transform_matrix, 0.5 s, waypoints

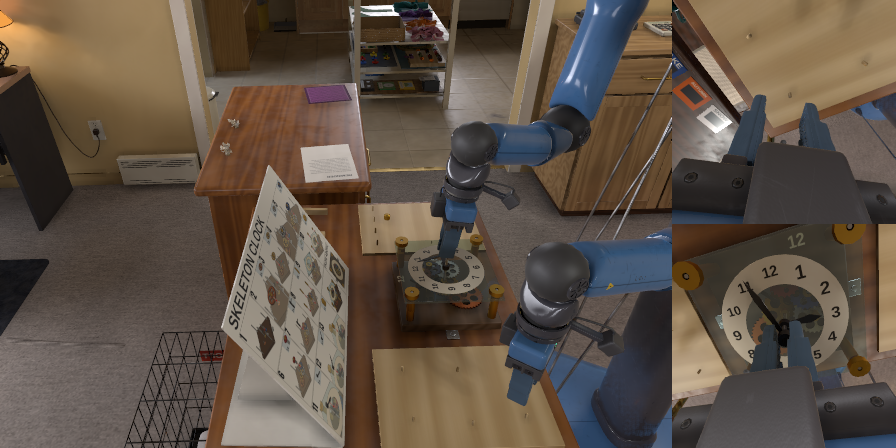R 431 48 127, 11 -1 -99, -8 -100 0, 12. L 367 339 92, 0 0 -100, -60 -80 0, 35. Base. Camera 644 834 752, 0 -81 -58, -100 2 -2
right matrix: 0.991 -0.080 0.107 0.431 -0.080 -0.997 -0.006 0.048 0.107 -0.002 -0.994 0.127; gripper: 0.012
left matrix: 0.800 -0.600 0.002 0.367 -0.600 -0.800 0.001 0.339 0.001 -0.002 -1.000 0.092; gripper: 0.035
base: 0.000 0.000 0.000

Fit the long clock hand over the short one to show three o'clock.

right matrix: 0.994 0.006 0.107 0.429 0.006 -1.000 0.003 0.049 0.107 -0.002 -0.994 0.115; gripper: 0.000
